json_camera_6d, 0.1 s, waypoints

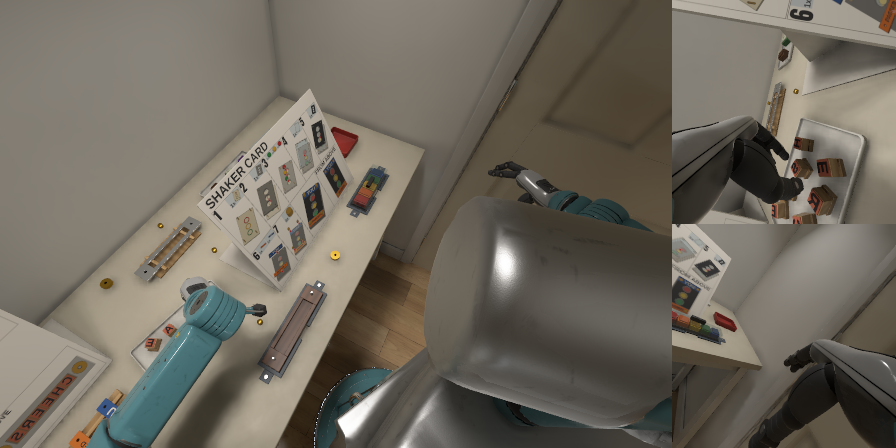R 425 -79 783, -25 13 96, -24 -97 6, 96, tips 15 -12 123, 21 106 124, 4 106 125. L -304 193 660, -37 67 65, 53 72 -44, 18, tips 15 -23 124, 15 -70 125, 6 -44 74. Base. Camera 1528, 4 -54 -84
{"right": {"position": [0.425, -0.079, 0.783], "rotation": [-0.936, 0.217, -0.278, -0.243, -0.968, 0.065], "gripper": 0.096, "thumb": [0.015, -0.012, 0.123], "index": [0.021, 0.106, 0.124], "middle": [0.004, 0.106, 0.125]}, "left": {"position": [-0.304, 0.193, 0.660], "rotation": [0.762, -0.178, 0.622, 0.530, 0.723, -0.442], "gripper": 0.018, "thumb": [0.015, -0.023, 0.124], "index": [0.015, -0.070, 0.125], "middle": [0.006, -0.044, 0.074]}, "base": [0.000, 0.000, 0.000]}

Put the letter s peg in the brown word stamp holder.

{"right": {"position": [0.408, -0.135, 0.818], "rotation": [-0.896, 0.437, -0.080, -0.444, -0.882, 0.156], "gripper": 0.096, "thumb": [0.015, -0.012, 0.123], "index": [0.021, 0.106, 0.124], "middle": [0.004, 0.106, 0.125]}, "left": {"position": [-0.304, 0.193, 0.660], "rotation": [0.765, -0.184, 0.617, 0.530, 0.724, -0.441], "gripper": 0.018, "thumb": [0.016, -0.023, 0.124], "index": [0.015, -0.070, 0.125], "middle": [0.006, -0.044, 0.074]}, "base": [0.000, 0.000, 0.001]}
